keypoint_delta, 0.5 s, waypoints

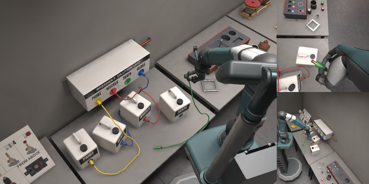R 261 1038 882, -65 75 13, 76 64 9, 4, tips 18 34 106, 19 59 109, 6 46 62. Base. Camera 1469, 0 79 61, 100 0 0

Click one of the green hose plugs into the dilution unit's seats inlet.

R391537531500501461491495468t503523486i504478484m500500499 B500500500
